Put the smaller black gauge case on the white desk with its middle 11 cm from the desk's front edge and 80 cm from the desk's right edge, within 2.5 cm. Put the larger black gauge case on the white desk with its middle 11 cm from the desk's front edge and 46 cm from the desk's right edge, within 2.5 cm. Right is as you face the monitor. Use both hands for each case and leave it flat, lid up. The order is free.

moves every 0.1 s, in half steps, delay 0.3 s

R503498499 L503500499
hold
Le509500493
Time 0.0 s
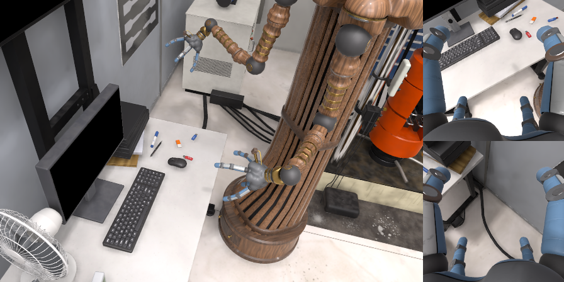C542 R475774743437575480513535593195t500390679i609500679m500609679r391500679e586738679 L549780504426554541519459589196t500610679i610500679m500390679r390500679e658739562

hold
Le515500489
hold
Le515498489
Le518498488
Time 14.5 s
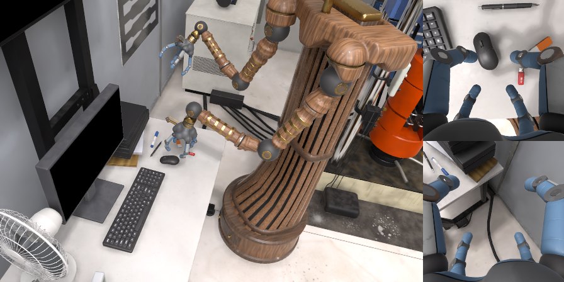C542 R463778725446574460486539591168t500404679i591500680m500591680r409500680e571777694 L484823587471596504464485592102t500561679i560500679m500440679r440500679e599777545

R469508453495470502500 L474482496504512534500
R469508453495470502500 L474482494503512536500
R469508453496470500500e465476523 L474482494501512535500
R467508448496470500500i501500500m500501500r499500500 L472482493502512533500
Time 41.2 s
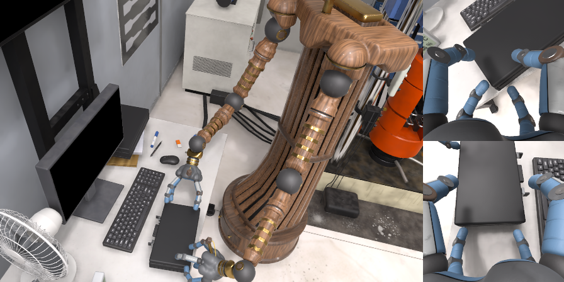C542 R497826502483568429434545560158t500406679i594500679m502583681r418483680e561778643 L509830425429557541524465591066t500560679i559500679m501475668r441499679e608760485

R467468588r494508499 L501456509m499479505
R467468590 L498460521502500501500t500497500i497500500m500500502r502500500
R464470591t500494500i506500500m500506500r493503500 L493466534504500501500t500495500i495500500m500504501r505500500
R462470592t500490501i512500500m500512500r488501500 L489472545506498502500t500495500
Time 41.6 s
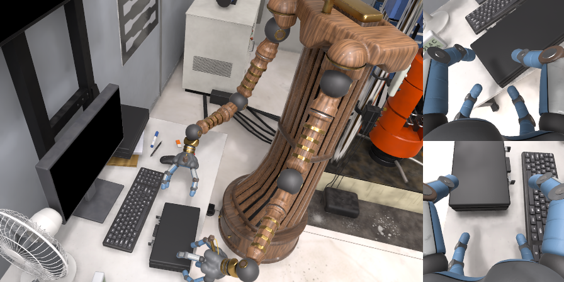C542 R490819518483568429435546560169t500406679i594500679m500594679r407497679e569782649 L509821424429558541524465591096t500560679i559500679m500444678r441500679e609762486

R463472593t500491501i514500500m500514500r486500500 L483476555506498502500t500494500i495500500m500503500r505500500
R462472592t500493501 L480480563506500502500t500495500i495500500r505500500
R464474591t500494499r496500500e496500520 L476484568507500503500t500496500i495500500
R462474592 L472488571507498503500t500497499i496500499m500505499r504500499
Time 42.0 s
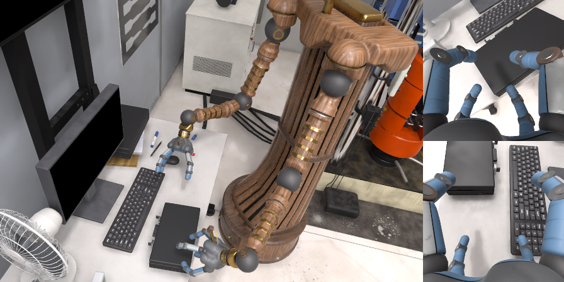C542 R482813538482568429435546560190t500396680i606500679m500606679r394500679e574783653 L506815433428556541522462590086t500554679i554500679m500449679r445500679e610767494

R462474592 L468492576508498501500t500492497i489500497m500512496r511500497
R462474592 L466494577508498501500t500499500i500499500m500499500r501500500
R462474592 L462496580509498504500t500502501i502500501m500496501
R462474592 L460498581509498504500e505514530
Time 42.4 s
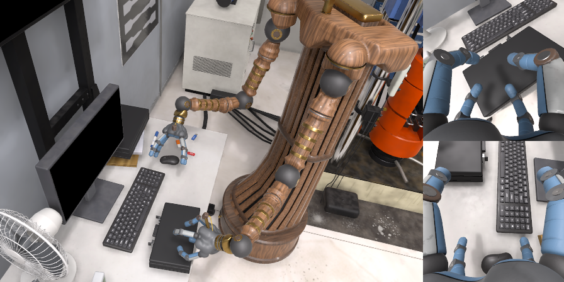C542 R474808557482568429435546560195t500391679i610500679m500610679r390500679e575784657 L500813448427553543522458588074t500548678i548500678m500454678r452500678e611772503

R462476592 L459500583509498504500r498500501
R462478592 L460500581507498503500
R462478592500498500500 L458504585508498501500
R462478592 L458502585510498502500
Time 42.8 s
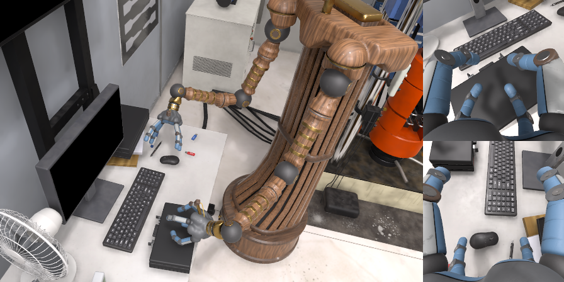C542 R465802577482568429435546560195t500390679i610500679m500610679r390500679e572783661 L491812465426549545521452585079t500549679i549500679m500451679r451500678e613776512

R462482590e463486535 L458502585509498504500
R462482590 L458502585509498504500
R462482592 L459502587510498502500
R460484590 L460502585507496503500
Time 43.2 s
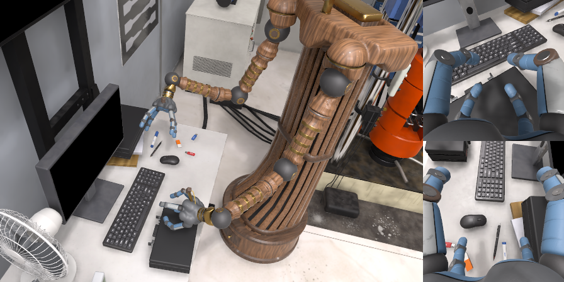C542 R456798597483568428434546559195t500390679i610500679m500610679r390500679e566781667 L481813484425545548520447582079t500549679i549500679m500451679r450500679e613778519

R460486590 L460502585507496503500
R461486588 L461504588508498501500
R460488590 L459504589507498503500
R459492587e456472545 L459504589507498503500
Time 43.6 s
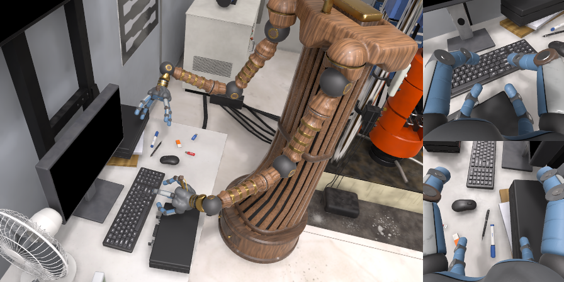C542 R447795617483568428434546559195t500390679i610500679m500610679r390500679e559778674 L471814503423541549519442579079t500549679i549500679m500451679r450500679e613780525

R461494583 L459504587508498501500
R461496582502500501500 L457504586507498503500
R463500578 L457504586506498502500
R462504575 L459504587506498502500
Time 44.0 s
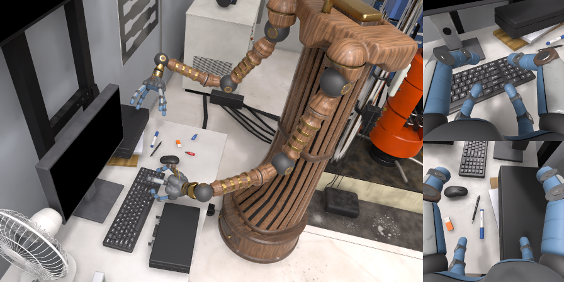C542 R438794637483568428434547559195t500390679i610500679m500610679r390500679e551772683 L462815523422538550518437576079t500549679i549500679m500451679r450500679e612780530

R462510569 L460504585506498502500
R464516565 L461506582504498501500
R465520555 L464504576
R468522548502500501500 L467502569
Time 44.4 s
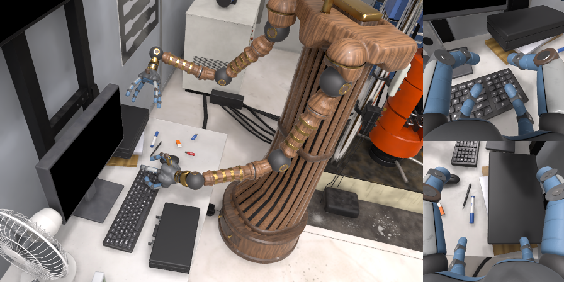C542 R429795654484568428434546559195t500390679i610500679m500610679r390500679e542765690 L452817542421535551518434573079t500549679i549500679m500451679r450500679e608779533

R472524538 L470502559
R474526533 L474502554
R477526525 L477500547
R480524522 L482500540
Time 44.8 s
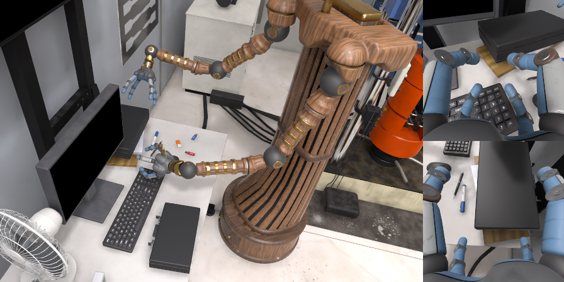C542 R421801665484568428433547558195t500390679i610500679m500610679r390500679e535758694 L444818558421534551518434573079t500549679i549500679m500451679r450500679e602778536

R485520518 L488500532
R489514513 L490498524
R496506505 L497498512
R502500501 L501498503
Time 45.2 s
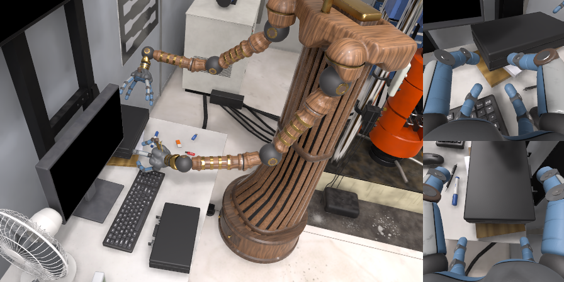C542 R416807670484568428433546558195t500390679i610500679m500610679r390500679e529753696 L439819568421534551518434573079t500549679i549500679m500451679r450500679e597776538

hold
hold
hold
hold
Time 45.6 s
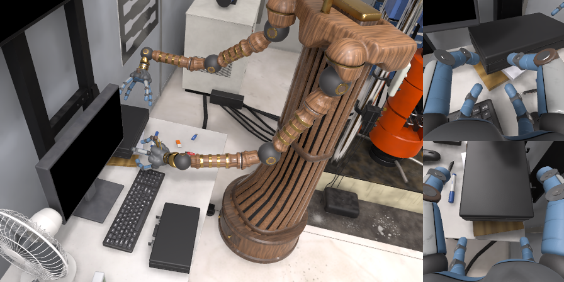C542 R415808671484568429434546559195t500390679i610500679m500610679r390500679e528752696 L438819569421534551518434573079t500549679i549500679m500451679r450500679e597776539

R503496497 L503496499
R504496495 L505496498
hold
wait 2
R496508494 L486504503
